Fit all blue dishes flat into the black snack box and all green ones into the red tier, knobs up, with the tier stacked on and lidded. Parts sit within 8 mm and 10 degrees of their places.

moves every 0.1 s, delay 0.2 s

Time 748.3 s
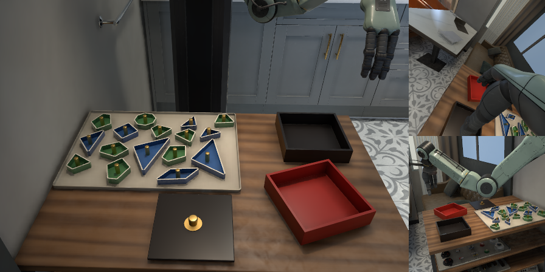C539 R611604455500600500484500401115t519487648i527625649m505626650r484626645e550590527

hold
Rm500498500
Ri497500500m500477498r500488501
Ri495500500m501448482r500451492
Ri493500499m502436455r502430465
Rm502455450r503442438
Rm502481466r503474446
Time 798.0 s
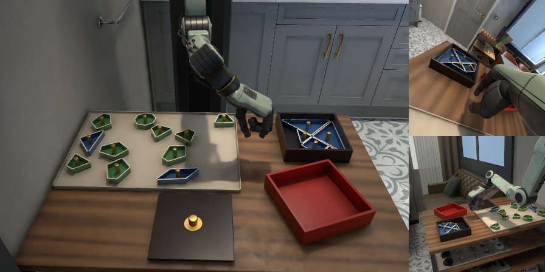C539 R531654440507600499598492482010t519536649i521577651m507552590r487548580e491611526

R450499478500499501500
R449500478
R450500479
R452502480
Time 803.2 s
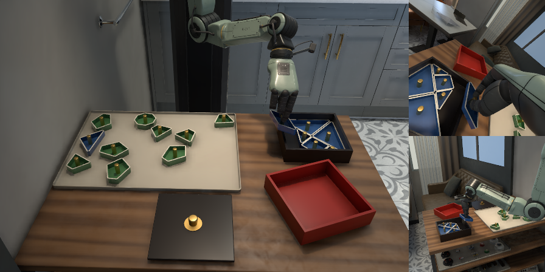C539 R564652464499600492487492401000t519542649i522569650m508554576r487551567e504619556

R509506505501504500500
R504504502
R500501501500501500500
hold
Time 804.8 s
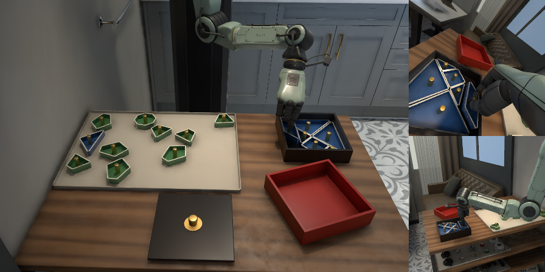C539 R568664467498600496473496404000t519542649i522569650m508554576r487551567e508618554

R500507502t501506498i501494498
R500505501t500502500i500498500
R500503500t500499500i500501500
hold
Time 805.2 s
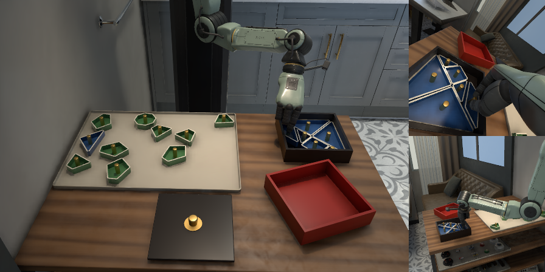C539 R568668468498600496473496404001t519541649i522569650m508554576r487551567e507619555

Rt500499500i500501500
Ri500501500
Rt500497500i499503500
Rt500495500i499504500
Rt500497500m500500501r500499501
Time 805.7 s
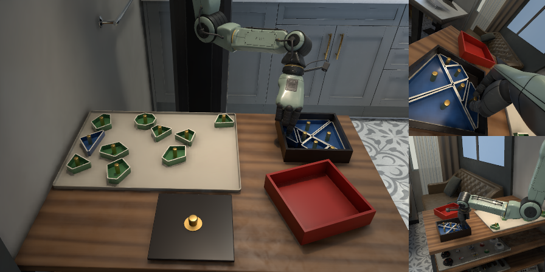C539 R569668468498600496473496404003t519539649i521571650m508554576r487551567e507619555

Rt501500500i500503500m500499506r500498506
R500494500m500499505
R499486500t500501500i500500499m500499509r500499507
R495478500t500498500i500502500m499500505r500499507
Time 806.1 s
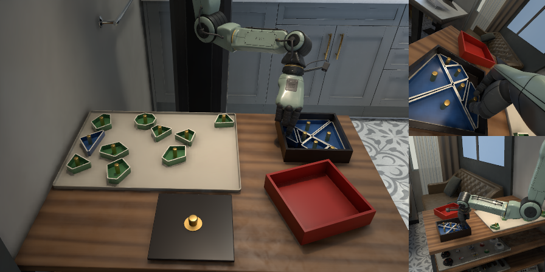C539 R568667468498600496473496404008t520537649i521575650m508553580r487549572e507619555

R487474499501500501500m499501505
R473477498501500503500m500500503
R459484497501500504500m500500503r500500501
R450491497501500504500m500500502r500500501
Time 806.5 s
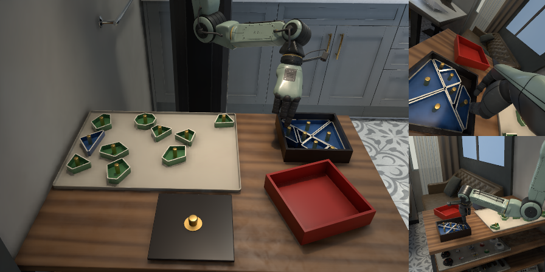C539 R562657468496600497473496404011t519535649i521577650m508553587r487548579e505619556

R448496497501500505500m500500502
R448499497501500505500
R449500496501500505500
R449500496501500506500
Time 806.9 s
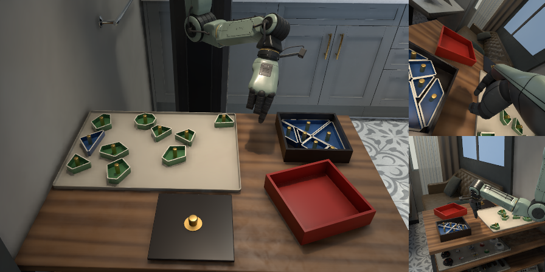C539 R539655466490600499474496404010t520535649i521577650m508552589r487548580e496621562

R449500497501500506500
R448500497500500505500
R448500497500499505500
R449500496500500505500
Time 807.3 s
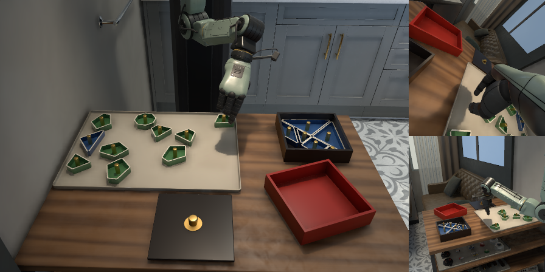C539 R516655465483599500475496403010t520535649i521577650m508552590r487548580e490621569

R449500496501500505500
R449500496501500506500
R449500496500500506500
R448500496500500506500
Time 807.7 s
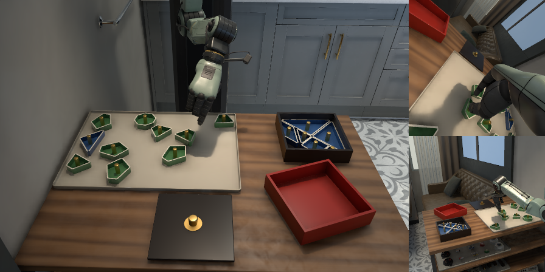C539 R493654464477597502476496403011t520535649i521577650m508552590r487548580e489621573

R448500497500500505500
R449500497500500505500
R449500496501500506500
R448500496501500506500
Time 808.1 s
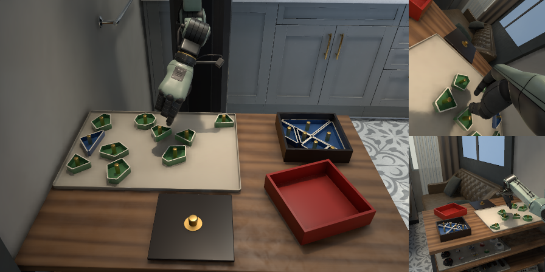C539 R470654462470595502476495403011t520535649i521577650m508552590r487548580e490621575

R449499496500500505500
R449500496500500505500
R448500496501500506500
R448500496501500506500
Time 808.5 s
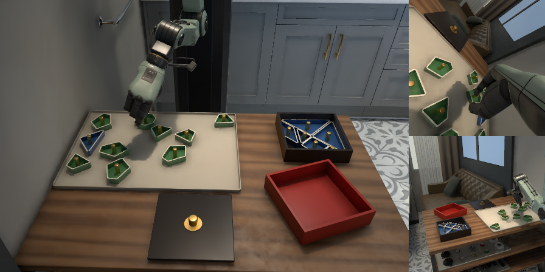C539 R446654461464593504477495403011t520535649i521577650m508552590r487548580e490621570

R449501495500499505500
R451504495500499505500
R455507497501500505500
R463509497501500504500
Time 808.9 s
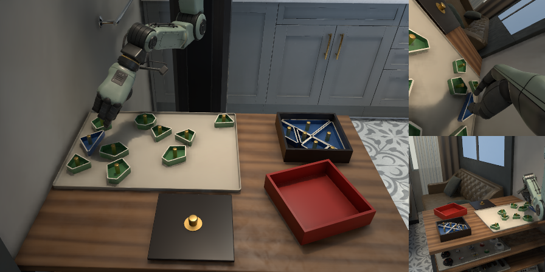C539 R423655459457590504478494403011t520535649i521577650m508552590r487548580e487621563

R473512497500500503500
R484513498
R494512499
R499507499
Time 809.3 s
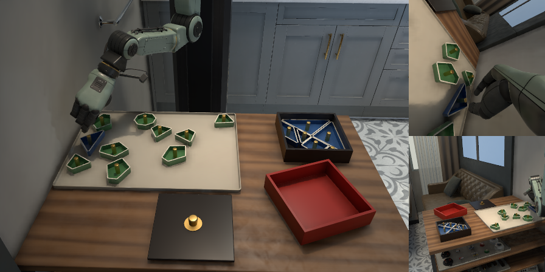C539 R410660459454589505478495403011t520535649i521577650m508552590r487548580e484620559

R501503499500500501500
hold
R500500500
R500500500
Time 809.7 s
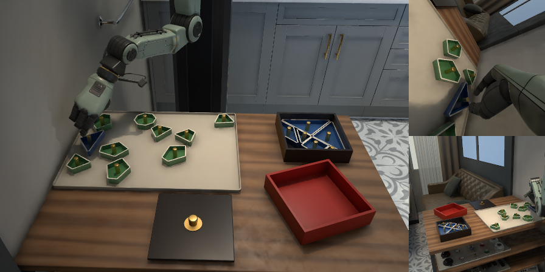C539 R410662459453588505478494403011t520535649i521577650m508552590r487548580e484620559

R500505500
R501511500
R501513500
R501513499t500502500i500498500
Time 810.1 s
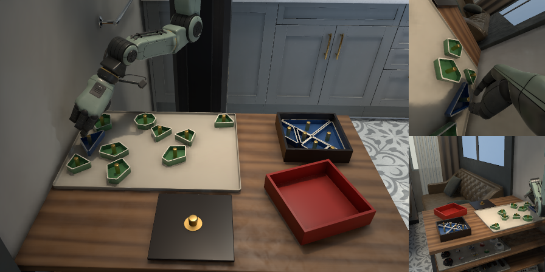C539 R410664459453588505478494403011t520535649i521577650m508552590r487548580e484620559

R501510500t500505500i500494500
R500505500499500500500t500506500i500494500
Rt500505500i501494500
Rt500505500i501494500
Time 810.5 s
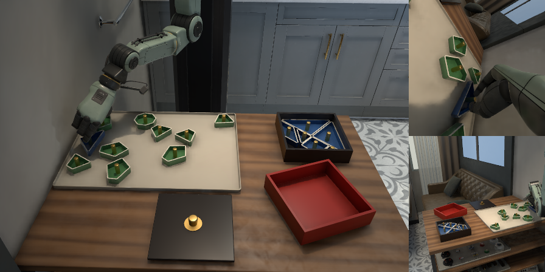C539 R411668458453588505478494403004t520539649i521573651m508552590r487548580e484620560

Rt500502500i501494500
Rt500503499i500496499
Rt501507497i501493497m500500497r500500497
Rt501509497i501493497m500499496r500500496
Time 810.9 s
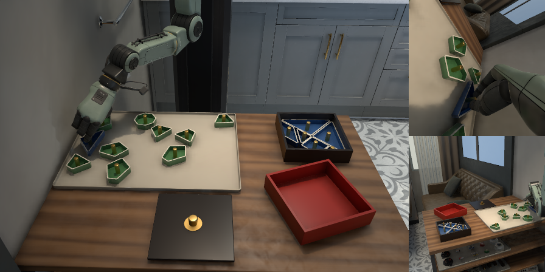C539 R411668458453588505478494403001t520541649i522569651m508552590r487548580e484620560

R500494500t501510497i502491497
R501485500m500500496r500500497
R510479499500498500500m500500496r500500497
R521477499500496500500i501491497m500500496r500500497
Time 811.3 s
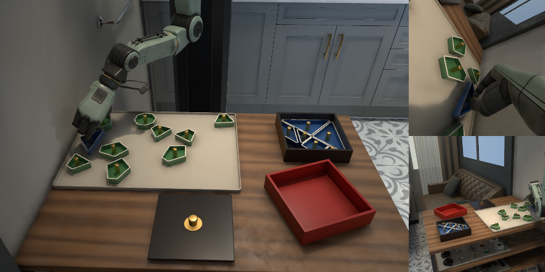C539 R411665458453588505478494403000t520542648i522569650m508552585r487549575e484621560

R536481498500494500500m500500496r500501497
R548487498500492500500m500500496r500501497
R553493497501491500500
R555496497501491500500t501509498m500501497r500501497
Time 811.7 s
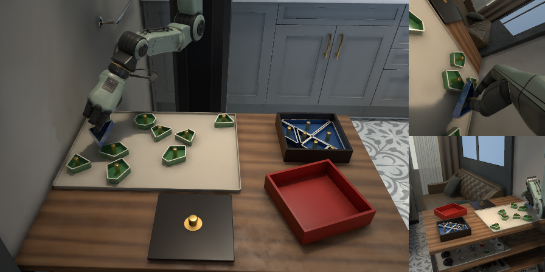C539 R426657457452588500487493401000t520542648i522569650m508552580r487549571e488621565

R555497497500491499500
R555498497500490499500
R555498497500490499500m500501499r500502498
R555498497500490499500
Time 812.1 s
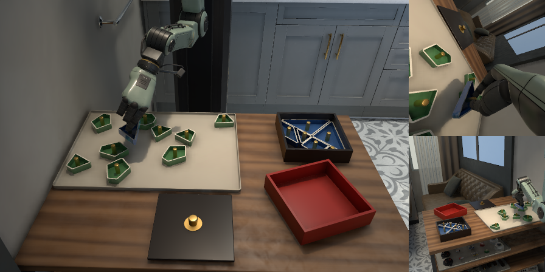C539 R450656456452588494501494400000t520542649i522569650m508553577r487550568e491621572

R555498497500490499500
R555498497500490499500
R555498497500490499500
R555498497500490499500
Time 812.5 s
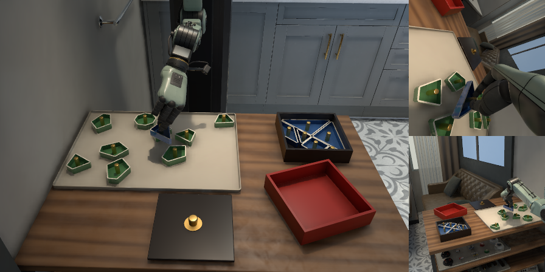C539 R474655454454588487516494402000t520542649i522569650m508554576r487552567e490621575

R555498497500490499500
R555498497500490499500
R555497496500490499500
R555497496501490499500
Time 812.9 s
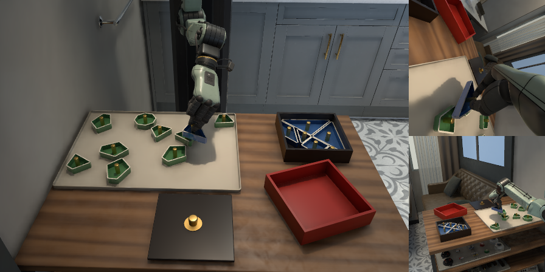C539 R499654453456588480531494405000t520542649i522569650m508554576r487552567e489621573

R556498497501490499500
R556498496500490499500
R555498496500490499500
R555497496500490498500
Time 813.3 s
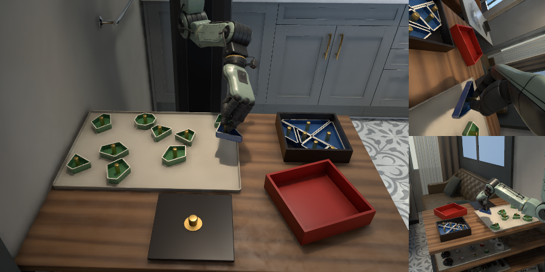C539 R523652451459588474544494411000t520542649i522569650m508554576r487552567e491621566

R555497497500490498500
R555498497500490499500
R553499496500491499500
R550501496501491499500
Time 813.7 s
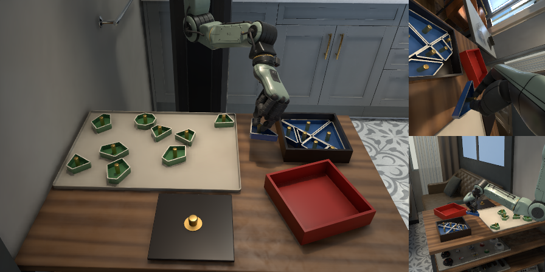C539 R548651450464588468557494418000t520542649i522569650m508554576r487552567e498620558

R543503497501492499500
R535505498500493499500
R524506499
R514506500500497499500
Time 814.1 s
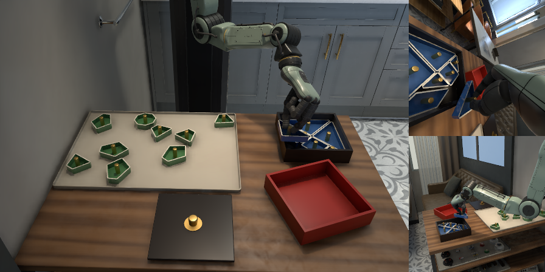C539 R567653448468588465566495425000t520542649i522569650m508554576r487552567e506618551

R506505500
hold
hold
R499501499500502499500
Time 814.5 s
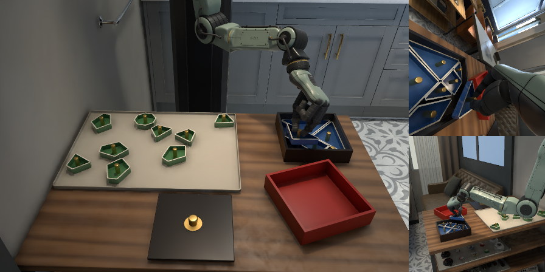C539 R571655448469588464568494427000t520542649i522569650m508554576r487552567e507618550

R498503499500504498500
R499506500500503499500
R499510500
R498512498
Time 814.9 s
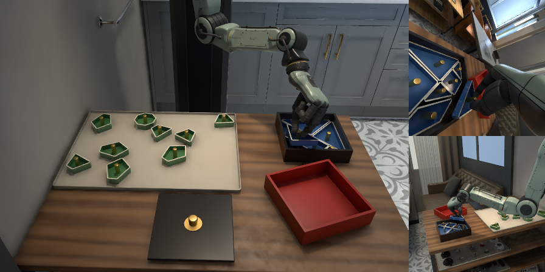C539 R570656448469589466565493424000t520542649i522569650m508554576r487552567e507618550

R496513496
R497512498
R499510499
R500506500
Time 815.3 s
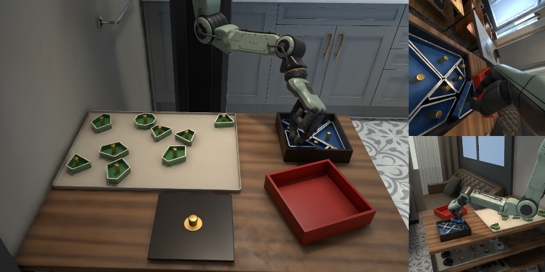C539 R569662447469589466565493424000t520542649i522569650m508554576r487552567e507618550

R500502500
hold
hold
R500504500
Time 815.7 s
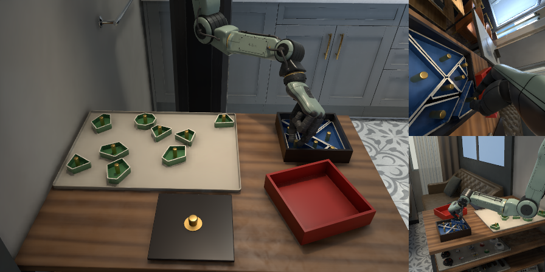C539 R569664447469589465565493424000t520542649i522569650m508554576r487552567e507618550

R500507500t503509498i501492498
R500508500
R500507500t502507498i501494498
R500505500t500502499i500498499
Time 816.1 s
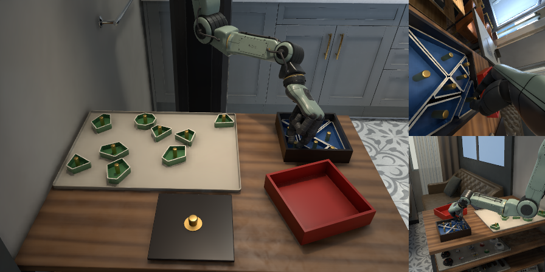C539 R569666447469589466565493424001t520542649i522569651m508554576r487552567e506618550

R499503500500501500500t499500500i500500499
Rt499499500i500501500
hold
R500500500t500499500i500501500
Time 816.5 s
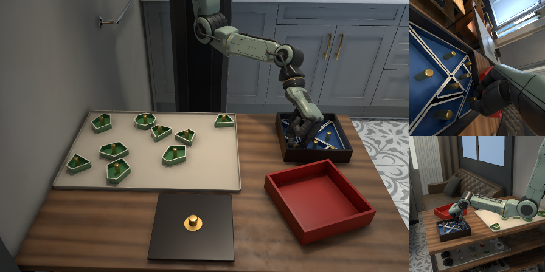C539 R569668447469589466564493424002t520541649i522570650m508554576r487552567e507618550

Rt500497500i499503500
Rt500496500i499506500m500499503r500498504
Ri499504500m500497505r500498506
Rt500499500m500499509r500499506
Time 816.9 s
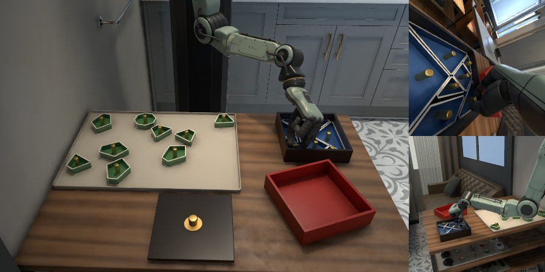C539 R569668447469589466564493424007t520538649i521574651m508554577r487552568e507618550

R500498500m500501506r500499507
R500491500m500500504r500499506
R500484499m500500503r500498505
R498479494500501496500
